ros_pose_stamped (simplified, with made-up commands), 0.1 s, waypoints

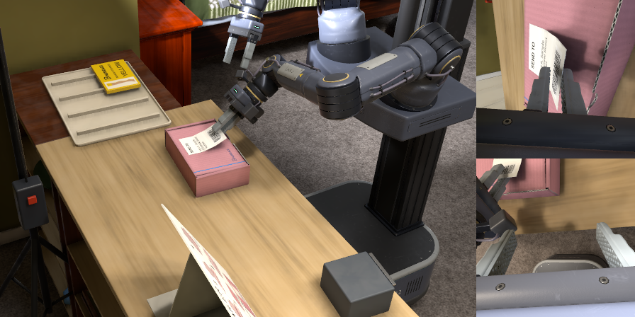R 404 -194 914, 45 28 -85, 1 -95 -31, 90. L 534 -46 811, 76 -4 -65, -65 3 -76, 12. Base. Camera 1266 1276 1870, -41 -68 -61, -87 49 4
right_pose: {position: {x: 0.4044, y: -0.1939, z: 0.9140}, orientation: {x: -0.961, y: 0.032, z: -0.230, w: 0.153}}
right_gripper: {position: 0.0895}
left_pose: {position: {x: 0.5339, y: -0.0457, z: 0.8114}, orientation: {x: -0.627, y: 0.656, z: -0.306, w: 0.288}}
left_gripper: {position: 0.0121}
base: {forward: 0.0000, left: 0.0000, turn_left: 0.000}

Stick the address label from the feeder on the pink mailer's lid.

right_pose: {position: {x: 0.4044, y: -0.1941, z: 0.9139}, orientation: {x: -0.961, y: 0.031, z: -0.230, w: 0.152}}
left_pose: {position: {x: 0.5287, y: -0.0461, z: 0.8312}, orientation: {x: -0.643, y: 0.676, z: -0.259, w: 0.249}}
left_gripper: {position: 0.0231}
base: {forward: 0.0001, left: -0.0001, turn_left: 0.000}
